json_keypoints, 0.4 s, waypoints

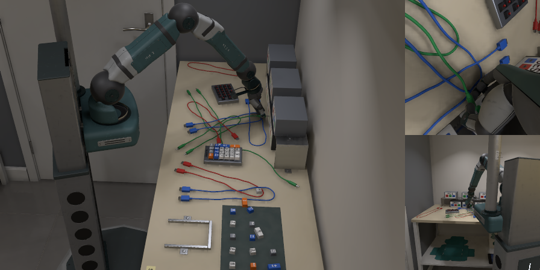R 662 80 20, 36 -54 -76, 20 84 -50, 0, tips 18 34 106, 19 54 108, 6 46 63. Base. Camera 18 -1475 1184, 19 78 -60, 97 -24 0
{"arm": {"points": [619.5, 144.7, 111.9, 660.1, 71.4, 25.4, 664.3, 88.5, 15.3], "thumb": [17.8, 34.3, 106.1], "index": [19.4, 53.7, 108.3], "middle": [6.3, 45.5, 63.0]}, "base": [0.0, 0.0, 0.000]}

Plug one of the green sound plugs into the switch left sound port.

{"arm": {"points": [623.9, 144.2, 111.8, 663.9, 70.6, 25.3, 668.2, 87.4, 15.3], "thumb": [18.9, 43.3, 102.1], "index": [21.4, 41.7, 100.2], "middle": [6.3, 45.6, 62.9]}}
